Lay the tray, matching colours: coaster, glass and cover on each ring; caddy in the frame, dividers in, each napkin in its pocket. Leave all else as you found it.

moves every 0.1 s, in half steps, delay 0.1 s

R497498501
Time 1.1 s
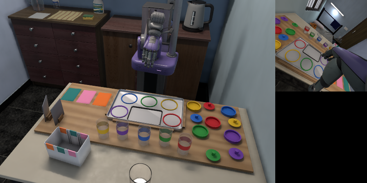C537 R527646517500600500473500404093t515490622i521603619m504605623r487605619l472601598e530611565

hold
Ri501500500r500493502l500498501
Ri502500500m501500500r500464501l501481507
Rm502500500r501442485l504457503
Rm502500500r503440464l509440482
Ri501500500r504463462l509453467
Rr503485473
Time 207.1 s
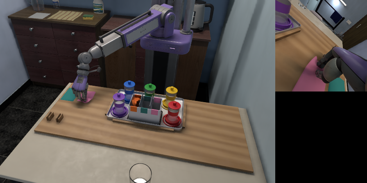C537 R429698496500600500481500402010t515533622i524559622m506558623r491532578l482532571e449642539

Ri500495499m500496500
Rt501505500i500497499m500496500
R500506500t501505500i500502500m500495500
Rt500505500i500499500m500495500
Rt501500500i500496499m500495500
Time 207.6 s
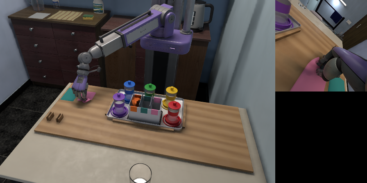C537 R429698496500600500481500402001t515538622i524557622m506552623r491532578l482532571e449642539

R500506500
Rt500500499i500495498m500499499
Rt501505499i499498500m500497499
Rt501512496i499497499m499494497r500499497l501500498
Rt502518493i498494498m499491496r500499496l502499496
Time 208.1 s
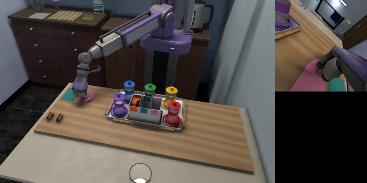C537 R429698496500600500481500402000t515537622i524551620m507550623r491532578l482532570e450642539

Rt503520491i498493497m498490494r500499496
Rm498489495r500499496l502499496
Rt502520492r500499496l502500496
R500498500r500499496l501499496
R499480502500498500500r500499496l501499496
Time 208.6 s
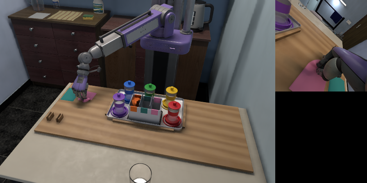C537 R429698496500600500481500402000t515539622i523550620m505548623r492530573l483531564e450642539

R500456500r500499496l501500496
R504428499r500499496
R514410496r500499496
R530400491r500500496l500500498
R542406487497506501500r500500496
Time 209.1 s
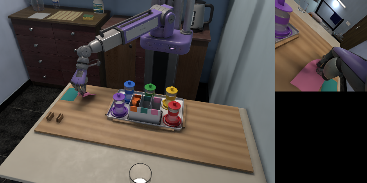C537 R431683495500600500482500402000t515539622i523550620m505549624r492528568l484530558e452627539

R545430486496520505500l500501499
R547450486493530508500r500500497
R552460484492536510500
R562458479492538510500
R572452474492540510500
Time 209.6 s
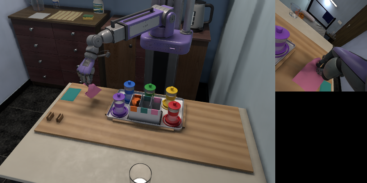C537 R443667491494600497462495408000t515539622i523550620m505549624r492528564l483531556e473617538

R575452473492540510500
R573454472492540510500
R570460473492538510500i498493497
R572466474492538510500
R574470475492540510500
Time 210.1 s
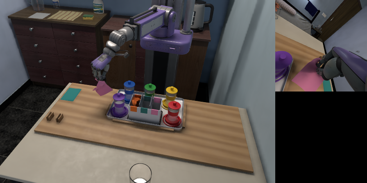C537 R461656484483598494434485426000t515539622i524550620m505548623r492528564l483531556e499611531

R577472473492540510500
R579476474494540511500
R582480477494538511500
R584482476492540510500
R584486476492540510500
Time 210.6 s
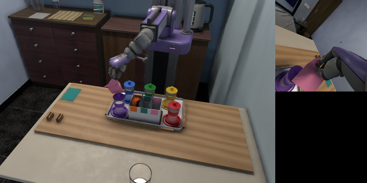C537 R481650477472596496415474454000t515539622i524550620m505548623r492528564l483531556e524610518

R585492474492538510500
R590496472492538510500
R590500472495540509500
R591504470495538509500
R584506470496536507500
